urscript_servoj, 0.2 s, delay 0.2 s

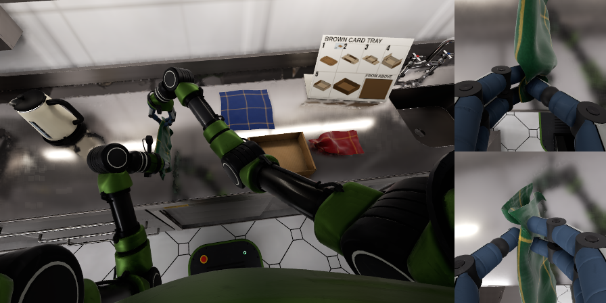R joints -28 41 62 39 -75 125, 642 168 173, 1 14 -99, -13 -98 -14, 5, tips 0 -16 146, 12 6 146, -12 6 145. L joints 5 -8 133 38 -110 86, 445 195 176, 39 8 -92, -14 -98 -14, 0, tips 0 4 143, 12 -8 146, -12 -7 148. Torso joints 760. Base. Camera 99 -8 847, 48 -7 -88, -15 -99 0
servoj([-0.4848, 0.7203, 1.0804, 0.6800, -1.3027, 2.1756]) # right
rq_move(245) # right
set_thumb([0.000, -0.016, 0.146]) # right
set_index([0.012, 0.006, 0.146]) # right
set_middle([-0.012, 0.006, 0.145]) # right
servoj([0.0888, -0.1362, 2.3254, 0.6710, -1.9125, 1.4977]) # left
rq_move(255) # left
set_thumb([0.000, 0.004, 0.143]) # left
set_index([0.012, -0.008, 0.146]) # left
set_middle([-0.012, -0.007, 0.148]) # left
set_torso([0.760])
set_base([0.000, 0.000, 0.0000])

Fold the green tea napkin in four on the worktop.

rq_move(246) # right
set_thumb([0.000, 0.002, 0.142]) # left
set_index([0.012, -0.005, 0.145]) # left
set_middle([-0.012, 0.002, 0.143]) # left
